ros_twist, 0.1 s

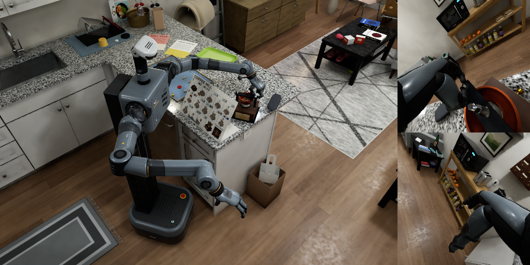R 628 -446 314, 0 0 -100, 100 7 0, 96, tips 16 -13 122, 29 106 123, 6 107 124, -18 107 121. L 585 514 164, 2 -2 -100, -95 31 -3, 6, tips 17 -29 108, 25 -59 109, 6 -44 65, -13 -41 58. Base. Camera 739 -1152 1494, -23 66 -71, 95 30 -2

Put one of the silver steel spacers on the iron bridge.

right_twist: {linear: {x: 0.000, y: 0.000, z: 0.000}, angular: {x: 0.00, y: 0.00, z: 0.00}}
right_gripper: {position: 0.096}
right_thumb: {thumb_x: 0.000, thumb_y: 0.000, thumb_z: 0.000}
right_index: {index_x: 0.000, index_y: 0.000, index_z: 0.000}
right_middle: {middle_x: 0.000, middle_y: 0.000, middle_z: 0.000}
right_ring: {ring_x: 0.000, ring_y: 0.000, ring_z: 0.000}
left_twist: {linear: {x: 0.000, y: 0.000, z: 0.000}, angular: {x: 0.00, y: 0.00, z: 0.00}}
left_gripper: {position: 0.011}
left_thumb: {thumb_x: 0.000, thumb_y: 0.014, thumb_z: 0.000}
left_index: {index_x: 0.005, index_y: -0.024, index_z: 0.000}
left_middle: {middle_x: 0.000, middle_y: 0.000, middle_z: 0.011}
left_ring: {ring_x: 0.000, ring_y: -0.003, ring_z: 0.011}
cmd_vel: {linear: {x: 0.000, y: 0.000}, angular: {z: 0.00}}
